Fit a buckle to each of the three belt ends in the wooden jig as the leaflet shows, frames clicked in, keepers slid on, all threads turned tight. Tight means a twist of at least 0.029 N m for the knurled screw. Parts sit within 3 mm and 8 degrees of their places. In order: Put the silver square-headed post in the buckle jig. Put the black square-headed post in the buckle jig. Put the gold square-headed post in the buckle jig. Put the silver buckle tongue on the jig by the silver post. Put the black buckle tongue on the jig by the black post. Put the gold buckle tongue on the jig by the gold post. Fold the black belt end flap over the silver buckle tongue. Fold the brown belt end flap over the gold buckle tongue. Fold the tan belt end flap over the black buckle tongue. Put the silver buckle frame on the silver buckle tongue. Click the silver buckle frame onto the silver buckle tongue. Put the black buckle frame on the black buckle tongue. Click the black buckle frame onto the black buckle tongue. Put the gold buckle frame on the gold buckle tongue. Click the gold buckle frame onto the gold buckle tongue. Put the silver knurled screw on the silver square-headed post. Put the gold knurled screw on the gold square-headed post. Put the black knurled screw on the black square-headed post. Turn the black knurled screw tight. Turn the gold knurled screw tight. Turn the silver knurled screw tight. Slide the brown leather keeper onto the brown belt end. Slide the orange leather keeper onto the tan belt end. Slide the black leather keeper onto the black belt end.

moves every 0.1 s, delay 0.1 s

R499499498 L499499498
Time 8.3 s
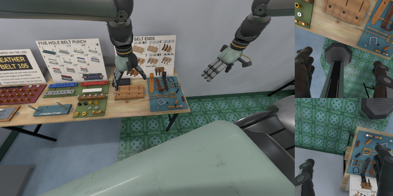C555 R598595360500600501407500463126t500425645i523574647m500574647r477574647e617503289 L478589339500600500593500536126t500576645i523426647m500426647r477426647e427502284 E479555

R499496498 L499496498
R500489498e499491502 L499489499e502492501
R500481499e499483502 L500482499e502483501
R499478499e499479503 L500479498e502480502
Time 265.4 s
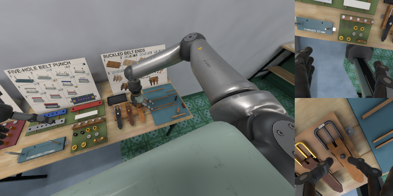C554 R484661348505600499599495487028t500469645i523602629m500515647r477603629e543550345 L389590280500600500592500538126t500576645i523426647m500426647r477426647e367513210 E478554

R501499500500484500500
R501499499500484500500t500503499i500498502m500494498r500499501
R502500499500484501500t500502499i500501500m500499500r500499500
R501499500500484501500t500504499
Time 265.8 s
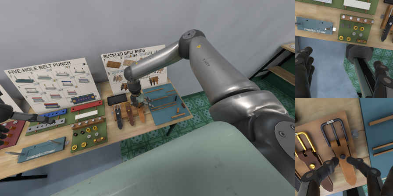C554 R484661348506600500599494511014t500481645i523602629m500513646r477603629e541548345 L389591280500600500592500538126t500576645i523426647m500426647r477426647e367513210 E478554

R502499500500484500500t500504499i500499500m500498499
R501499499500484500500t500501500i500500499m500502500r500503498
R501499499500484500500t500502500i500501499
R501499500500484500500i500502498m500498499r500503497
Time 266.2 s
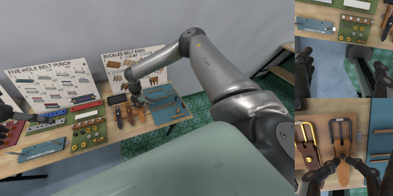C554 R484661348505600501593495535010t500483644i523599632m500511646r477599633e541546345 L389591280500600500592500538126t500576645i523426647m500426647r477426647e367513210 E478554

R501500500499484500500t500503499i500499500m500495498r500498502
R501500499499484500500i500497502m500494498r500494505
R501499499500485500500t500500501i500504496m500503502r500501499
R501499499500485500500t500500501i500507494m500505502r500503497
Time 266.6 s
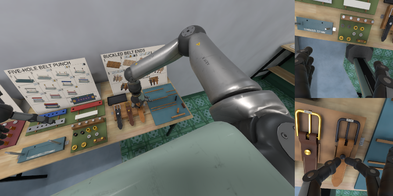C554 R484661348505600502582495557005t500485644i523595635m500508644r477600632e540544344 L389591280500600500592500538126t500576645i523426647m500426647r477426647e367513210 E478554

R502499499500484500500i500510491
R502499499500484500500
R501500500500484501500i500504496
R501501500500484501500i500502498
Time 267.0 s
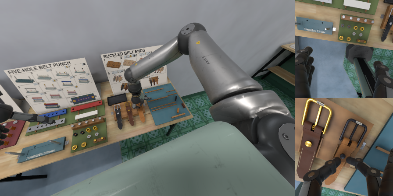C554 R484661348504600503566495575010t500485645i523599632m500513646r477602629e539543344 L389591280500600500592500538126t500576645i523426647m500426647r477426647e367513210 E478554

R502502500500484500500
R501502500500484500500
R501503499499485500500i500502498
R501503499499487500500
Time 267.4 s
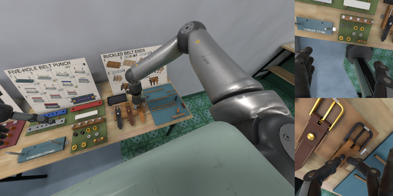C554 R484662348503600504546495589010t500485645i523598633m500513646r477603629e538541344 L389591280500600500592500538126t500576645i523426647m500426647r477426647e367513210 E478554

R501502499500490500500i500505496
hold
R502500499500498500500
hold
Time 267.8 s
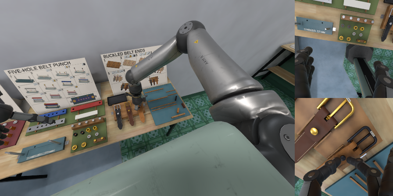C554 R484663348503600504532495594010t500485645i523599632m500513646r477603629e538541344 L389591280500600500592500538126t500576645i523426647m500426647r477426647e367513210 E478554

Ri500502498
Rt500502500m500499500
R500500499500501501500t500502499i500501499m500497499r500499501
R500500498501501502500t500504499i500499501m500494498r500496504
R501500498501504501500t500502500i500502498m500498500r500501500
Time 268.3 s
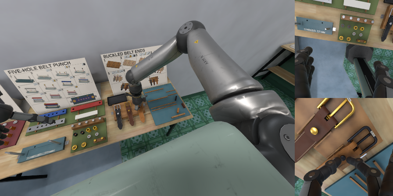C554 R484663348502600504532496595009t500486645i523601631m500512646r477603629e538541344 L389591280500600500592500538126t500576645i523426647m500426647r477426647e367513210 E478554

R501501499500509500500t500502499i500501499m500497499r500499501
R500501499500519500500t500500501i500503497m500502501r500501499e498503500
R501500499500529501500t500501500i500502498m500498500
R501500499500542501500t500502499i500499500m500496499r500499501
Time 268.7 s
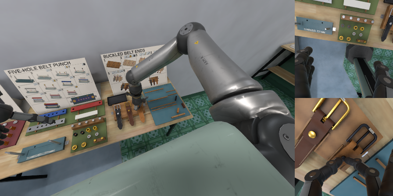C554 R484663347502600504546495588004t500488644i523600632m500510645r477600631e538542344 L389590280500600500592500538126t500576645i523426647m500426647r477426647e367513210 E478554

R501500500500553500500i500498502r500497502
R501500500500558500500t500503499i500498502r500496503
R501500499500558500500i500499501
R501500499500558500500r500495504
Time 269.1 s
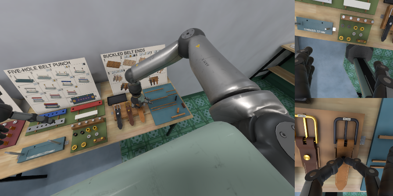C554 R484663347504600501594496534001t500490644i523596635m500508645r477597634e541548345 L389590280500600500592500538126t500576645i523426647m500426647r477426647e367513210 E478554

R501501499500558500500i500499501r500494504
R500501499500558500500e508516500
R500501499500559501500r500497502
R500501499501559501500r500498501
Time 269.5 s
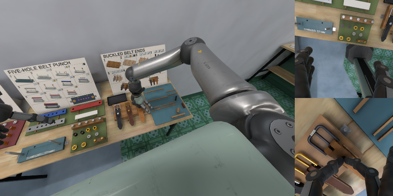C554 R484663347503600498587496450000t500491644i523596635m500508645r477591638e545555345 L389590280500600500592500538126t500576645i523426647m500426647r477426647e367513210 E478554

R501501499500559500500e508514500
R500501499500558500500
R500501499500558500500
R501501499500559501500
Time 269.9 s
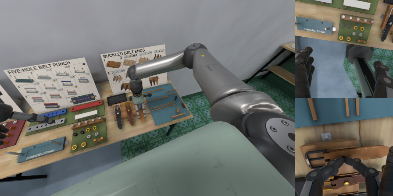C554 R484663347500600496517496401000t500491643i523595635m500508645r477589639e549560345 L389590280500600500592500538126t500576645i523426647m500426647r477426647e367513211 E478554

R501501499500559501500
R501501499500558500500e506511498
R501501499500558500500t500499500m500499500r500501500e503504499
R501501499500558500500r500502499e502503499
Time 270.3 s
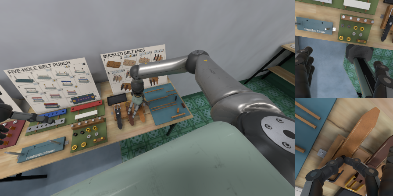C554 R483663347496600498435496424000t500491644i523595635m500507645r477589639e554567345 L389590280500600500592500538126t500576645i523426647m500426647r477426647e367513210 E478554

R501501498500559500500i500501499r500502499
R501501498500558500500r500502498e502505499
R501501499500558501500t500501500m500499499r500501499e498498501
R501501499500559501500m500498499e496497501
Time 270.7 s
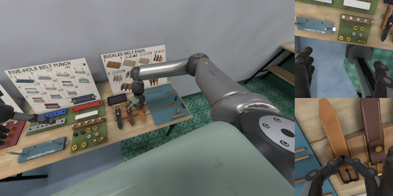C554 R484664348496600501400496502000t500490643i523595636m500507645r477591638e555569344 L389591280500600500592500538126t500576645i523426647m500426647r477426647e367513211 E478554

R501500498500559500500i500502499r500499501e495500500
R500500498500559500500r500498502e494504499
R500501499500554500500t500501500i500501499e493499500
R500501499500534501500r500498501e494495501
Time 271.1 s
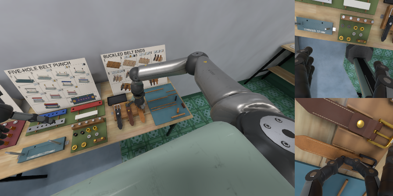C554 R484664347498600504438495578000t500490643i523595636m500507645r477591638e554568344 L389591280500600500592500538126t500576645i523426647m500426647r477426647e367513211 E478554

Ri500499501r500500499
R501501499500502500500i500497502r500501499
Ri500498502r500499500
Ri500499500r500499501
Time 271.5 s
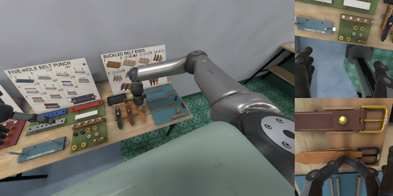C554 R484664348498600504464495593000t500491643i523594636m500507645r477590639e553567345 L389591280500600500592500538126t500576645i523426647m500426647r477426647e367513211 E478554

Ri500500499
R500500499t500499501i500503498m500499500r500503498
R500499499500496500500t500496501i500507495m500503501r500509494
R501499499500477500500t500494502i500509493m500506502r500512491
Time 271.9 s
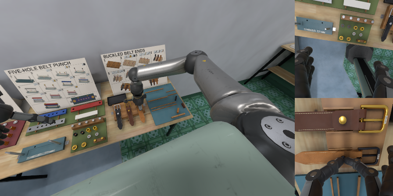C554 R484663348499600504465495593000t500491643i523593637m500507645r477589639e552567345 L389591280500600500592500538126t500576645i523426647m500426647r477426647e367513211 E478554

R501499499500457500500i500507494r500511492
R501499500500448501500t500495501i500504496m500504501e500487502
R502499500500446501500t500498500i500504496
R502499500500446500500t500499500i500502498
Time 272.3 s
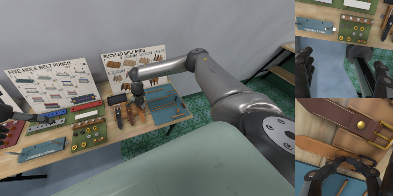C554 R483663347497600503422495562009t500486645i523601631m500512647r477602630e553563345 L389590280500600500592500538126t500576645i523426647m500426647r477426647e367513210 E478554

R501499500500445500500i500504497
R501499500500446500500r500502498e493488501
R501499499500446500500i500502498
R501499500500445500500
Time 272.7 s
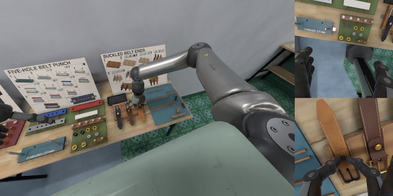C554 R484663347495600500401495485010t500485645i523602630m500513647r477601631e552558346 L389590280500600500592500538126t500576645i523426647m500426647r477426647e367513210 E478554

R502500499500446500500e490488501
R501499500500445500500
R501499500500446500500
R501499500500446500500e486485499
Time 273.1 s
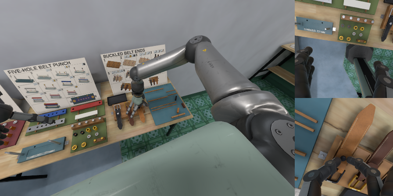C554 R484663347497600497444496417010t500485645i523603629m500513647r477601631e549552346 L389590280500600500592500538126t500576645i523426647m500426647r477426647e367513210 E478554

R501499500500445500500
R501499500500446500500
R501499499500445500500
R501499499500445500500e488495498
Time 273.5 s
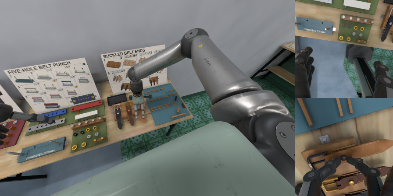C554 R484663347500600496522496403010t500485645i523603629m500513647r477601631e543546345 L389590280500600500592500538126t500576645i523426647m500426647r477426647e367513210 E478554

R501499499500446500500e496502500
R501500499500446500500
R501500500500446500500e494500499
R501499500500445500500e498500500
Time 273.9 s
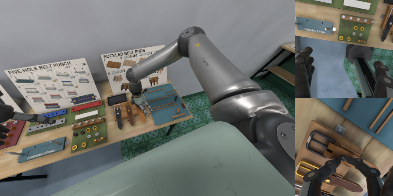C554 R484664347503600498587496450010t500485645i523603629m500513647r477601631e539545344 L389591280500600500592500538126t500576645i523426647m500426647r477426647e367513210 E478554

R501499499500446500500e499502500
R501499499500446500500e499502500
R502500499500446500500e500501500
R502499499500446500500e501499500
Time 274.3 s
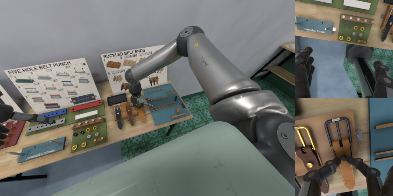C554 R484663347504600501595496530010t500485645i523603629m500513647r477601631e539545344 L389591280500600500592500538126t500576645i523426647m500426647r477426647e367513210 E478554

R502499499500448500500e501499500
R501499500500455500500
R501499500500465500500
R501500499500480500500
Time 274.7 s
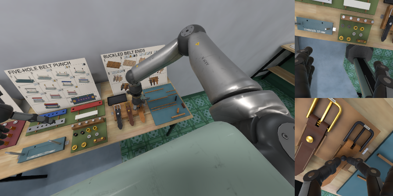C554 R484663348502600504548495587010t500485645i523603629m500513647r477601631e539544344 L389591280500600500592500538126t500576645i523426647m500426647r477426647e367513210 E478554

hold
hold
hold
Rt500503500m500497500r500502498
Rt500503499i500498501m500495498r500501499
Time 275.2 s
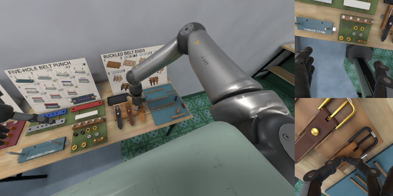C554 R484664347501600504532495595010t500485645i523603629m500513647r477601631e539542344 L389591280500600500592500538126t500576645i523426647m500426647r477426647e367513210 E478554

R501500499499504500500t500501500i500501500m500498500r500502498
R501501499499509500500t500501500m500498499r500502498
R501501499500519500500t500503499i500498502m500495498r500500499
R502500499501530500500i500496504r500498502
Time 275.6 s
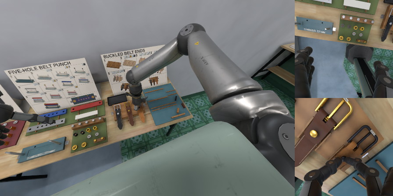C554 R483664347502600503542496591005t500487645i523602629m500510646r477600631e539543344 L389591280500600500592500538126t500576645i523426647m500426647r477426647e367513210 E478554

R501500499500542500500i500494505m500496499r500497502
R501500500500552500500i500494505r500498502
R501500499500557500500i500495504
R501501499500558500500i500494504r500496503
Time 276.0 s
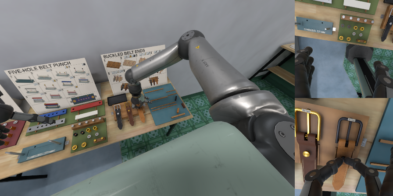C554 R484664348504600501589496545001t500489644i523596634m500508645r477596634e541548345 L389591280500600500592500538126t500576645i523426647m500426647r477426647e367513210 E478554

R501501499500559500500r500497502
R500500499501558500500r500498501e506513500
R500500499501558500500i500497502r500498501
R500501499500558501500r500497502
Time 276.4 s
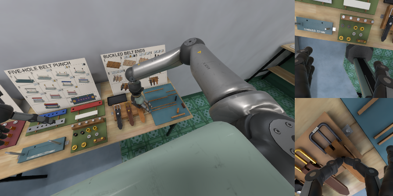C554 R484664347504600498591496460001t500489644i523591638m500508645r477593637e544555345 L389591280500600500592500538126t500576645i523426647m500426647r477426647e367513210 E478554

R500501499500558501500r500496503
R500501500500557500500t500501500m500497499
R500501500500558500500r500498501
R500501500500559500500e508511499
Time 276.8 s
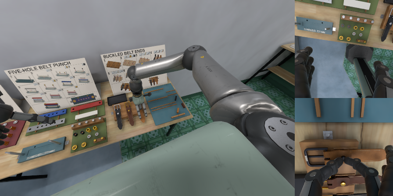C554 R484664347501600495528496404000t500490644i523589639m500508645r477590639e549562345 L389591280500600500592500538126t500576645i523426647m500426647r477426647e367513211 E478554

R500501499500558500500
R500500499501558500500e507506499
R501501499501559500500e504502500
R501501499500558500500
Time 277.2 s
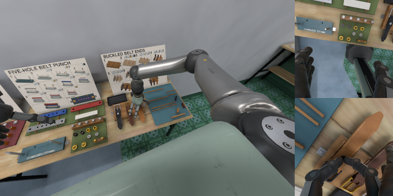C554 R484664347497600497443496418000t500489644i523589639m500507645r477589639e553566345 L389591280500600500592500538126t500576645i523426647m500426647r477426647e367513211 E478554

R501500499500558500500
R501500499500559500500
R501501499500558500500e501503499
R501501499500558500500i500501499m500499500r500501500e496495501
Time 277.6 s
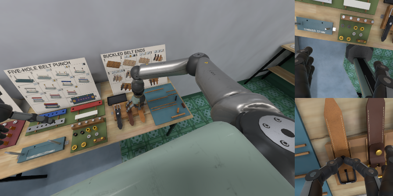C554 R484663347496600500400496492000t500489644i523589639m500507645r477589639e555569344 L389590280500600500592500538126t500576645i523426647m500426647r477426647e367513210 E478554

R501500499500557500500r500501499e495495501
R500500498500559500500t500500501i500502499r500502499e496500500
R500501499501559500500i500502499m500499500e493499500
R501501499501555500500t500499500i500503498m500500501r500503498e494500500
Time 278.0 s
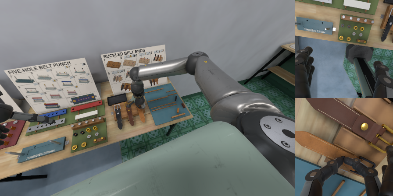C554 R484664347497600503430496571000t500490644i523591638m500507645r477590638e554568345 L389591280500600500592500538126t500576645i523426647m500426647r477426647e367513211 E478554

R501501499500533500500i500503498m500501500r500503498
R501501499500512500500t500498500i500504497r500504497
Ri500504497m500501500r500504497
Rr500504497
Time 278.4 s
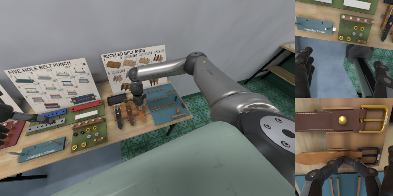C554 R484664348499600504465495594000t500490644i523594636m500507645r477594636e553568344 L389591280500600500592500538126t500576645i523426647m500426647r477426647e367513211 E478554

Rt500500501m500499500r500502498
R501499499t500499500i500502498m500501500r500502498
R501498499500496500500t500497501i500505496m500504501r500504497e497490502
R501498499500477500500t500496501i500506495m500505501r500506495e497482503
R501498500500456500500t500496501m500505501
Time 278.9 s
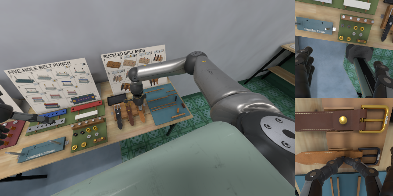C554 R484663347499600504463496593002t500489644i523597633m500508645r477598633e552566345 L389590280500600500592500538126t500576645i523426647m500426647r477426647e367513210 E478554

R501499500500447501500
R502500499499446500500r500503497e499488501
R502499500500446500500e498490501
R501499500500446500500r500504496
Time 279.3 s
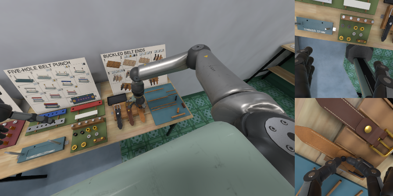C554 R484663347496600502411496545010t500486645i523602630m500513646r477599632e552560345 L389590280500600500592500538126t500576645i523426647m500426647r477426647e367513210 E478554

R501499500500446500500
R501499500500445500500r500504496
R501499500499445500500r500504496
R501499500499446500500e490487500 Le499499502
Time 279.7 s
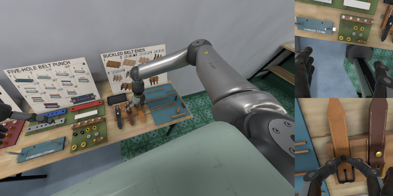C554 R484662347496600499407496464010t500485645i523602629m500513646r477599632e551556346 L389590280500600500592500538126t500576645i523426647m500426647r477426647e367512210 E478554

R500499500500445501500
R501500500500445501500e487486499
R502500499500446500500
R501499499500445500500
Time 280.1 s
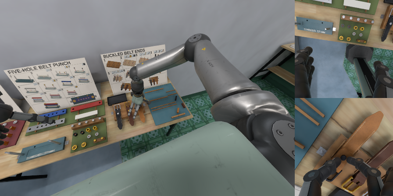C554 R484664347498600496462495408010t500485645i523602629m500513646r477599632e547551346 L389591280500600500592500538126t500576645i523426647m500426647r477426647e367513210 E478554

R501499499500446500500e482485497
R501499500500446500500e487489498
R501499500500445501500e493498499
R501499499500446500500e493501499
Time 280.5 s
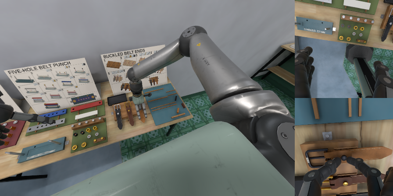C554 R484664347501600496542496409010t500485645i523602629m500513646r477599632e541545345 L389591280500600500592500538126t500576645i523426647m500426647r477426647e367513211 E478554

R501499499500445500500e494501499
R501499499500446500500e497502500
R501499499500445500500e498500500
R501500500500445500500e498501500
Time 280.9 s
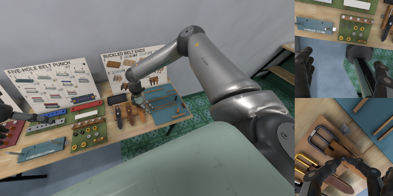C554 R484663347504600498595496469010t500485645i523602629m500513646r477599632e539545344 L389591280500600500592500538126t500576645i523426647m500426647r477426647e367513210 E478554

R502500499500445500500
R501499499500446500500e500499500
R501499499500446501500e501501500
R502500499499447500500e504503501
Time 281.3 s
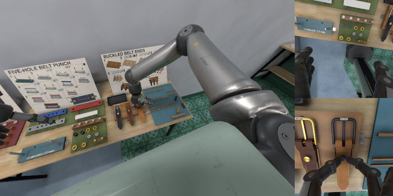C554 R484663347504600502587496549010t500485645i523602629m500513646r477599632e539544344 L389591280500600500592500538126t500576645i523426647m500426647r477426647e367513210 E478554

R502499500500455500500
R501500499500465500500
R501499500500480500500
R501499499
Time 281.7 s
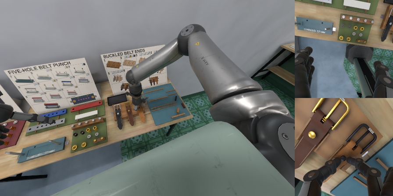C554 R484663347502600504537496593010t500485645i523602629m500513646r477599632e539543344 L389591280500600500592500538126t500576645i523426647m500426647r477426647e367513210 E478554

hold
hold
Rt500501500m500499500r500503497
R501500499500501501500
R501501499500504501500t500503499i500497503m500495498r500501499
